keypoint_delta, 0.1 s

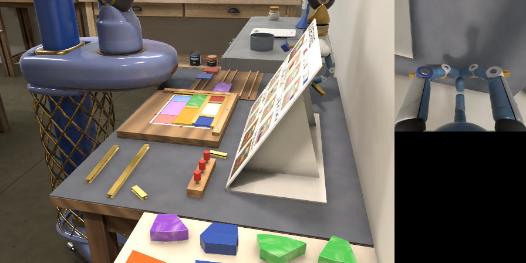R 341 387 1092, -1 100 0, 47 0 89, 6, tips 0 -9 133, 7 3 133, -14 8 133. Base. Camera 435, -1 45 89, 100 2 0

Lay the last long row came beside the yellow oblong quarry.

R448487511502501506498501495t500502499i497499498m503499498
